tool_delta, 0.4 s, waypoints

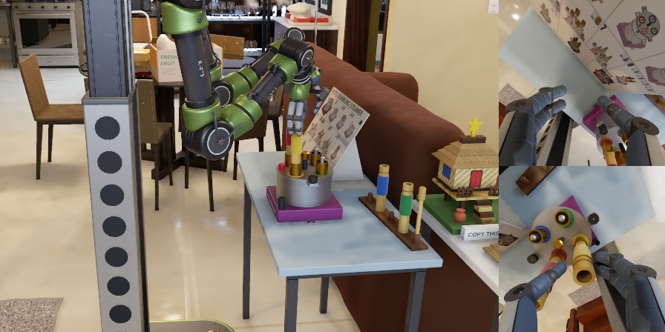R 148 468 1616, -2 100 -4, -33 -4 -94, 42, tips 0 -31 145, 12 29 147, -12 28 147. L 206 491 1946, 0 100 1, 76 1 -65, 45, tips 0 32 146, 12 -30 147, -12 -31 147. Base. Camera 1501, 0 34 94, 100 -1 0

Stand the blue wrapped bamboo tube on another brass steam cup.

R558492471497500513517t500492500i500509500m500509500 L500500500500500501501t500500500i500500500m500499500 B499500500
